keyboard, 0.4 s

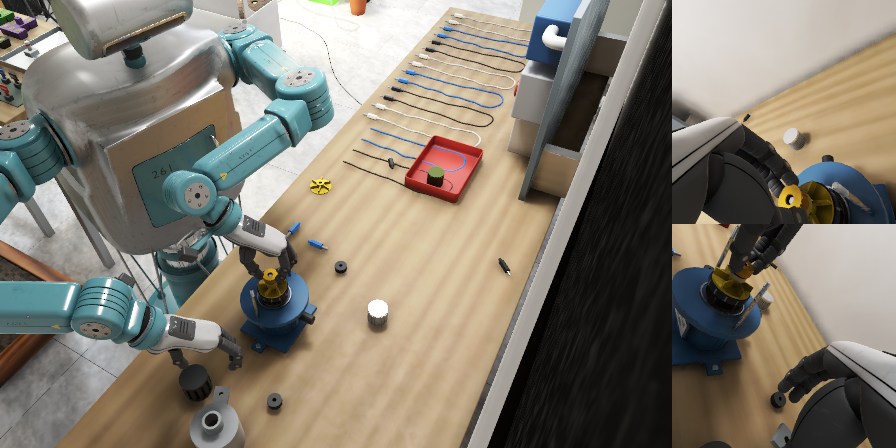R -242 807 442, 0 100 0, 100 0 8, 67, tips 15 6 124, 21 88 126, 4 88 125. L -144 765 590, 0 100 -1, -100 0 -3, 19, tips 13 -28 124, 21 -62 125, 4 -63 125. Camera 920, -2 73 68, 100 3 0

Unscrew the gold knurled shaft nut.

R> x1 L> d1 r1 w2 q42 x15 thumb -3 9 3 index 1 -5 2 middle 0 -3 2
